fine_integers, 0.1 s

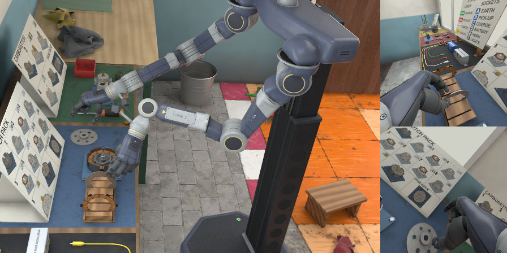R 660 -237 93, 39 -2 -92, 92 -4 40, 47, tips 15 4 124, 15 89 124, 6 44 74, -10 40 66, -21 39 60. L 615 103 117, 49 -11 -86, -21 -98 0, 13, tips 15 -33 124, 24 -61 125, 7 -61 126, -10 -41 66, -21 -39 59. Base. Camera 851 1349 1233, -30 -75 -59, -95 30 10
66040,-23749,9302,20418,19437,3992,4726,1542,421,12395,1523,8936,12412,612,4358,7422,-990,4013,6599,-2142,3899,5977,61548,10279,11673,29626,-3155,8038,1261,1502,-3317,12440,2400,-6088,12522,681,-6068,12563,-983,-4073,6616,-2104,-3945,5939,0,0,0

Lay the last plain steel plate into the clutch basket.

66056,-23744,9294,20418,19439,3988,4761,1556,421,12392,1528,8943,12409,612,4356,7367,-992,4014,6601,-2118,3900,5990,62156,10277,10604,29581,-3162,8064,1289,1503,-3298,12444,2395,-6140,12520,678,-6052,12556,-988,-4093,6544,-2164,-3954,5897,3,4,-1
